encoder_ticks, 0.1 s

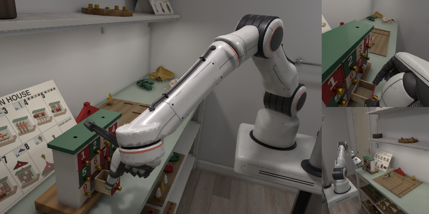R joints -60 46 77 -68 103 140, 511 427 959, 42 -1 -91, -2 -100 0, 25, tips 22 34 177, 22 98 178, 9 64 89, -14 61 79, -31 59 72. Torso joints 568. Base. Camera 232 948 1427, 27 -88 -38, -94 -32 7
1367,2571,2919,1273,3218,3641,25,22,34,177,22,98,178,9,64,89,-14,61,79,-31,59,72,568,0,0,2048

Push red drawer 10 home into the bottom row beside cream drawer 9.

1372,2565,2924,1283,3201,3640,11,23,48,174,23,83,175,9,64,89,-14,61,79,-30,59,72,568,0,0,2048
